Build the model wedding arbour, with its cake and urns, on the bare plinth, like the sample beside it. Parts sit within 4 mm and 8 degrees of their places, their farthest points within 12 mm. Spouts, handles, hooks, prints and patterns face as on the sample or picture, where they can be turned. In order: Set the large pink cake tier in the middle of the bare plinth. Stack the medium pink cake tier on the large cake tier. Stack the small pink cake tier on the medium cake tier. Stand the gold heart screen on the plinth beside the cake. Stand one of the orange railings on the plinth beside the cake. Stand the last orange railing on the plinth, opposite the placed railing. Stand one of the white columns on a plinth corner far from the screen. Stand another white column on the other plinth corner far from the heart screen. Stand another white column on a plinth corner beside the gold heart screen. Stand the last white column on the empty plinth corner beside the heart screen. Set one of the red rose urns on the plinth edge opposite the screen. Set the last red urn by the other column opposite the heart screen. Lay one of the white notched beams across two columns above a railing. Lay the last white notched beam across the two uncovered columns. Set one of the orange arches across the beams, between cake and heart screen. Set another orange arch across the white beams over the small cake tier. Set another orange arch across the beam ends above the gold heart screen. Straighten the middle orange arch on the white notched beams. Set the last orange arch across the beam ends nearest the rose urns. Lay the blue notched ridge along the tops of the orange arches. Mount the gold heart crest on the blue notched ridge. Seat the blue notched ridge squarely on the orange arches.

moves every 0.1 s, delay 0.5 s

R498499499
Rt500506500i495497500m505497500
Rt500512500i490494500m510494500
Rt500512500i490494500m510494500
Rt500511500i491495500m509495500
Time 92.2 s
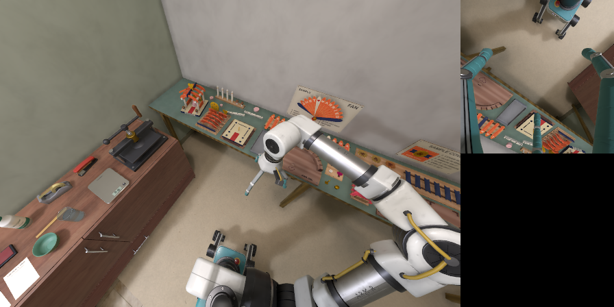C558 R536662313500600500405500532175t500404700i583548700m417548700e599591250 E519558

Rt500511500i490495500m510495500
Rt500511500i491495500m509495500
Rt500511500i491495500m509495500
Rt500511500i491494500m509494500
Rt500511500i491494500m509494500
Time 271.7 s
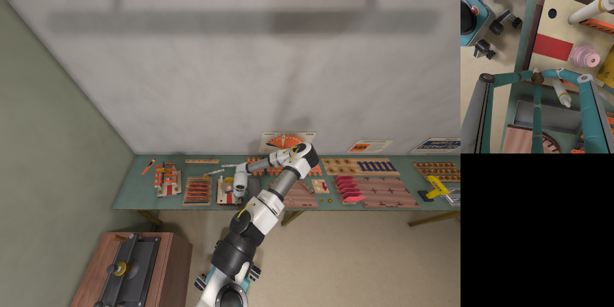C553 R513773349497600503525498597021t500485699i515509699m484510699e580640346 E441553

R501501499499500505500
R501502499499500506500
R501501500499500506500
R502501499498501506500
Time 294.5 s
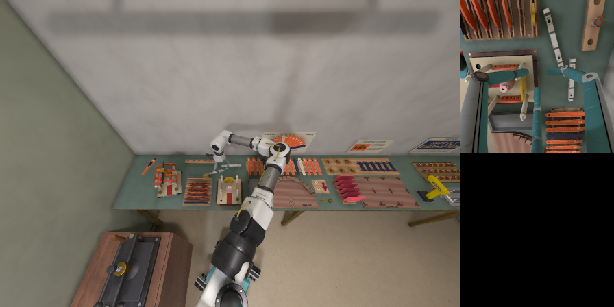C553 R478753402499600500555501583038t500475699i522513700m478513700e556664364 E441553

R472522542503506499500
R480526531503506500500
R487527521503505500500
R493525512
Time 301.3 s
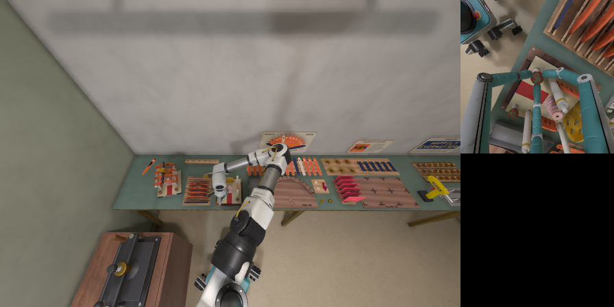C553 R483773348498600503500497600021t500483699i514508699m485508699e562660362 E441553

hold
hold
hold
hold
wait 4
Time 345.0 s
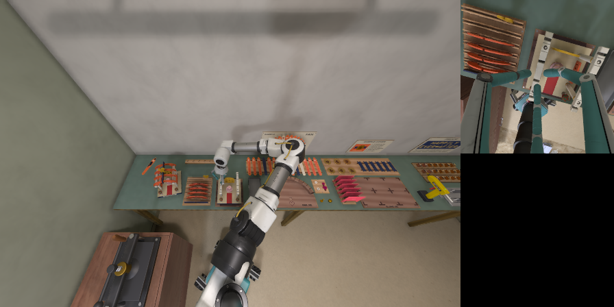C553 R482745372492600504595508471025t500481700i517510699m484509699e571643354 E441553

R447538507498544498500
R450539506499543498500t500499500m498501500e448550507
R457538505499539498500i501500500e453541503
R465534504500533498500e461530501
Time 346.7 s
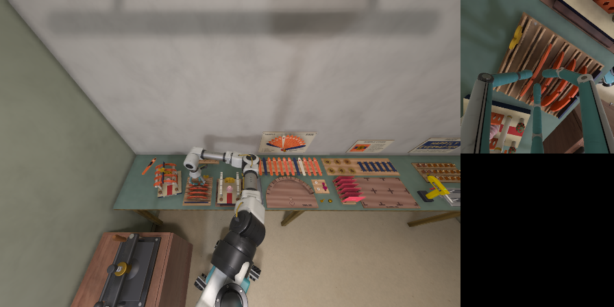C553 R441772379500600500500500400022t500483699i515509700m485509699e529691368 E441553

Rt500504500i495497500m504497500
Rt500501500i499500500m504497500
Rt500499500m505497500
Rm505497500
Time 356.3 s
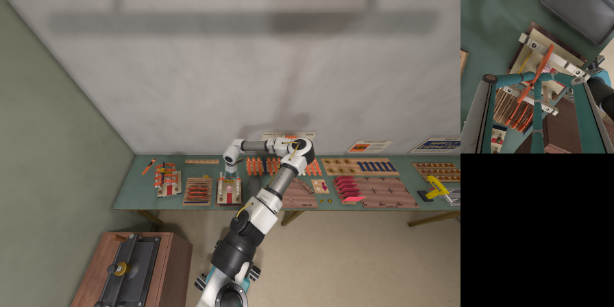C553 R501749378500600503503503400004t500489699i505505699m494505699e576635348 E441553

hold
hold
R500490498
R499481498t500498501i502501501m498501500
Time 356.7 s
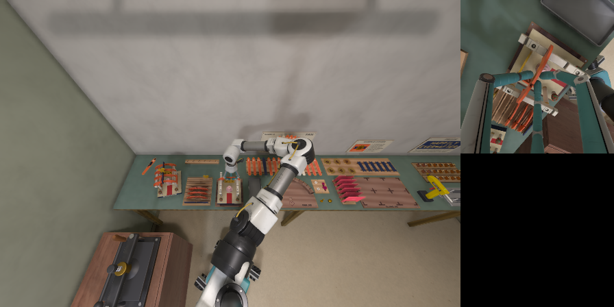C553 R502749377500600503503503400014t500484699i510507699m490507699e576635348 E441553

R494475498
R486476497i502501500
R471485496499501500500
R456496494
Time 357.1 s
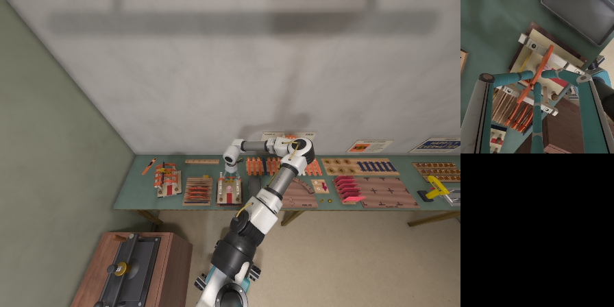C553 R501749377500600503503503400018t500485699i513508699m487508699e576635348 E441553

R444508493
R438517492
R436523492
R435526492500501500500
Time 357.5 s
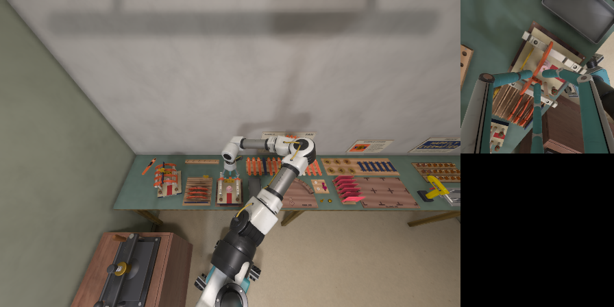C553 R497742377500600503502503400022t500483700i515509699m485509700e575634348 E441553

R435527492
R435528491500501501500
R438530491e444557512
R441532492500501501500
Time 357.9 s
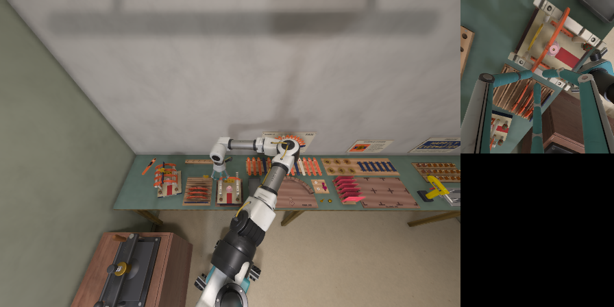C553 R481745375500600502502502400022t500483700i515509699m485509700e567647357 E441553

R451534493
R462534494500500500500
R476530495500500500500
R487523497
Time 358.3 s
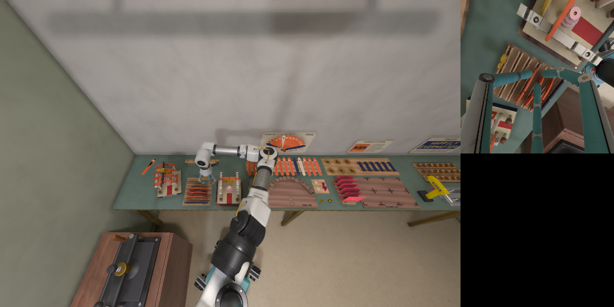C553 R459755372500600501501501400022t500483700i515509699m485509700e550672366 E441553

R495514498
hold
hold
hold
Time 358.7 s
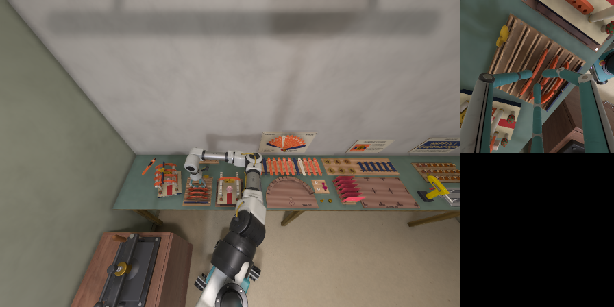C553 R443768370500600500500500400022t500483700i515509699m485509700e532689368 E441553

R500499499
hold
R500501498
R500506498
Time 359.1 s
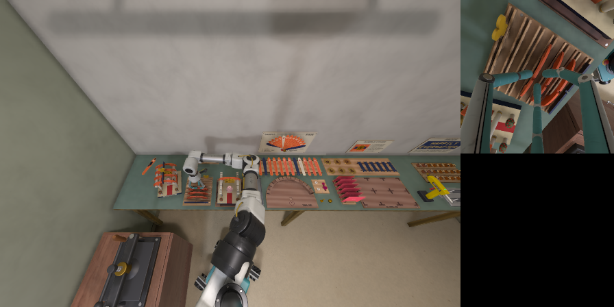C553 R441772370500600500500500400022t500483700i515509699m485509700e530691367 E441553

R500511498
R500514498
R500513498t500506500i496498500m504497500
R500511498
R500508499t500506499i496498500m504498500
Rt500506500i496498500m505498500
Ri496498500m504498500
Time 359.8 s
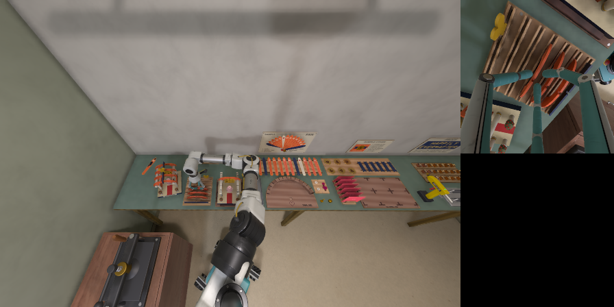C553 R441774370500600500500500400022t500483700i515509699m485509700e530692367 E441553

Rt500499500i496497500m504497500
Ri501500500m505496499
Rt500499499m505496499
R500499498m505497500
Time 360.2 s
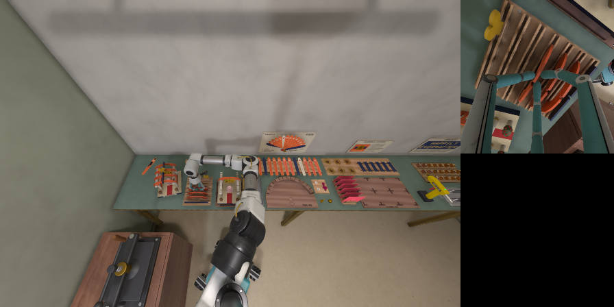C553 R441778370500600500500500400012t500489700i512507699m489506700e529693367 E441553

Rt500504499i495497499m504497498
Rt500511496i486491495m513492494
Rt500517493i479487490m520488489
Rt500519492i479488489m522486488
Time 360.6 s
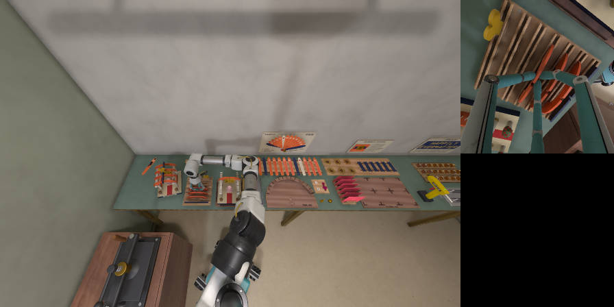C553 R441778370500600500500500400007t500489700i509506700m492505700e529694367 E441553

Rt500518493
Ri481488491
hold
Rm521485489
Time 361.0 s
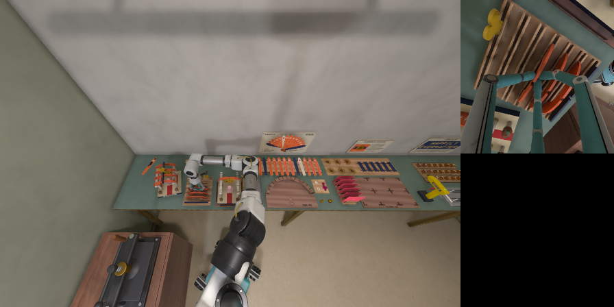C553 R441779370500600500500500400002t500490699i506504699m496504699e529694367 E441553

hold
R500497499
R500492499
R500483499
R500472499
R500461498
R502454498
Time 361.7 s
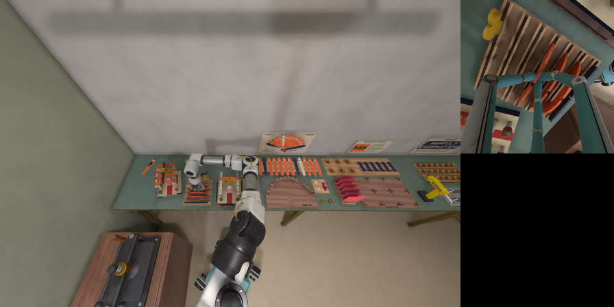C553 R441779370500600500500500400001t500491698i505504698m496504699e529694367 E441553

R505450498
R509452498
R513455497501500500500
R521459497
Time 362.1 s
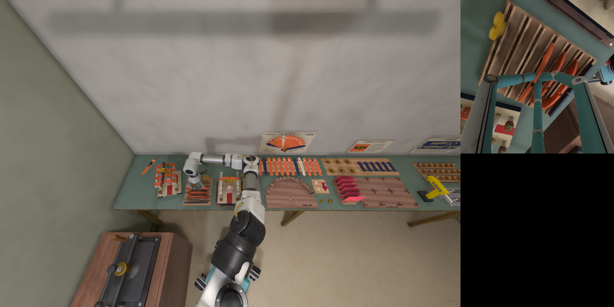C553 R441771370500600500500500400001t500491698i505504698m496504699e530691367 E441553

R528463496
R538467495
R548473494
R556480494
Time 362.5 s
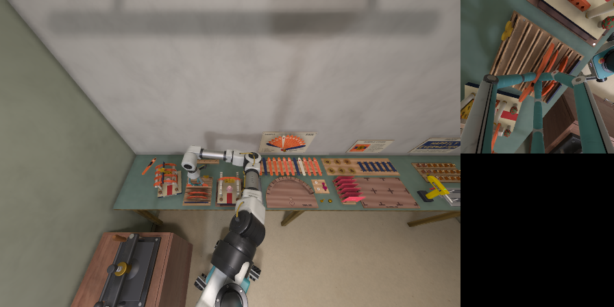C553 R443755370499600500500500400001t500491698i505504698m496504699e533685369 E441553

R563485493500499499500
R566489493
R567491493
R567493493500500500500t500517494i482487491m520484489
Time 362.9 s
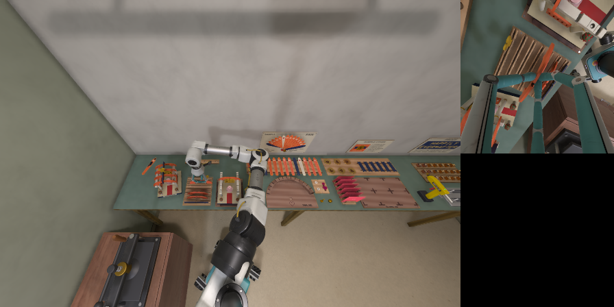C553 R453745369499600501500501400001t500491698i505504698m496504699e540679369 E441553

R565495493e546431455
R559499493500500500500
R550504494
R534510496
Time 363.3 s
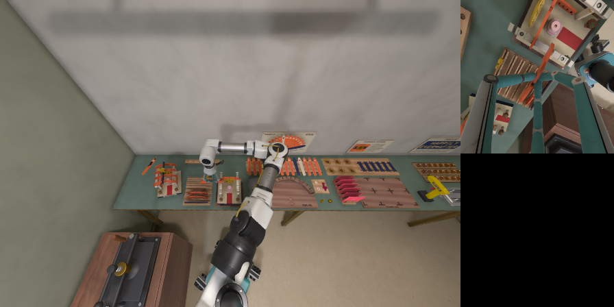C553 R473741368500600502501502400001t500491698i505504698m496504699e559660363 E441553

R520513497
R509511498
hold
hold
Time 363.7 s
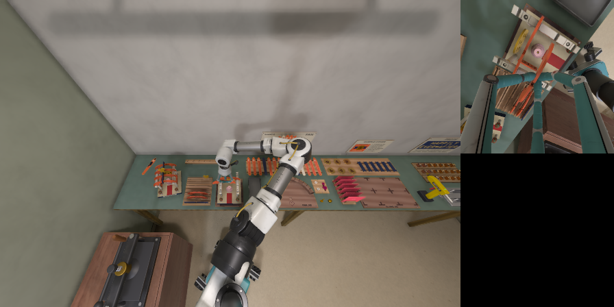C553 R494740367500600502501502400001t500491699i505503698m497503699e574637350 E441553

hold
hold
hold
hold
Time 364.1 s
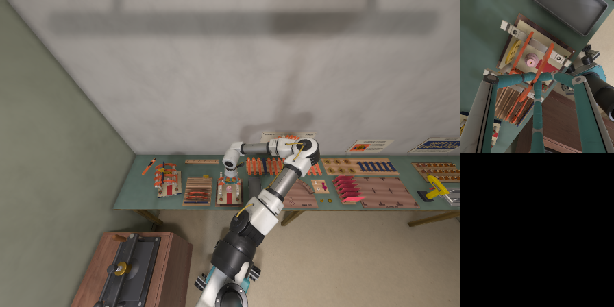C553 R501744366500600502501502400001t500491699i505503698m497503699e578631344 E441553

R499499499
R498499499
hold
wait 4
Rm519483489
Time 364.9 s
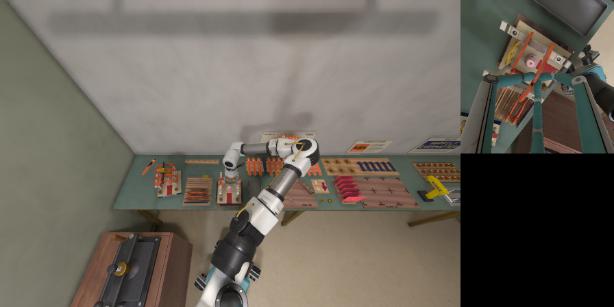C553 R501744366500600502501502400001t500491699i505503698m497503699e578631345 E441553

hold
hold
Rt500518493i481488490m521487489
hold
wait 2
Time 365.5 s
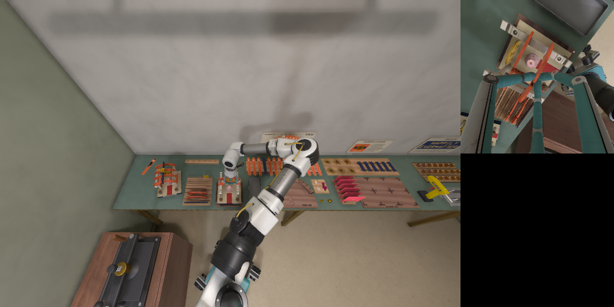C553 R501744366500600502501502400000t500491699i505503698m496503699e578631345 E441553

R500500498
R499501497
R499502497
R499503498
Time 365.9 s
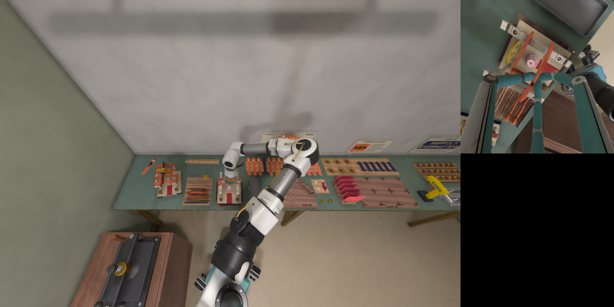C553 R501744366500600502501502400000t500491699i505503698m497504699e578631345 E441553

R500504499
R500505499
R500505499
R500505498
R500505498
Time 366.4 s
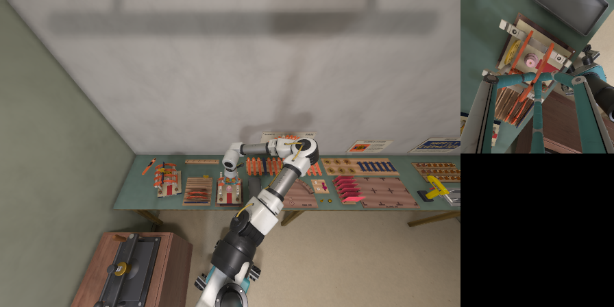C553 R501745366500600502501502400000t500491699i505503698m497504699e578631345 E441553

R500506499
R500506499
R500499499
hold
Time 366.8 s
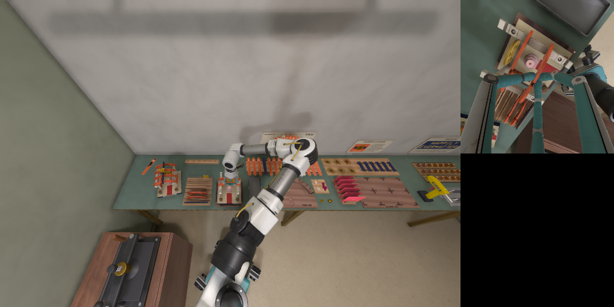C553 R501747366500600502501502400000t500491698i505504698m497504699e577632346 E441553

hold
R500497498
hold
hold
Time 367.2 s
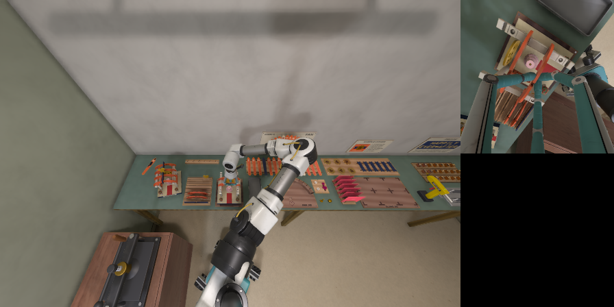C553 R501749366500600502501502400000t500491698i505504698m496504699e577633346 E441553

R499500498
R499502498
R499504498
R500505498
R500505498
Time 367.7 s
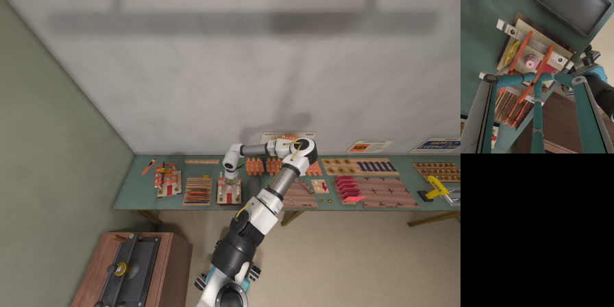C553 R501748366500600502501502400000t500491698i505504698m497504699e577632346 E441553

R500506499
R500504499
R500503499
hold
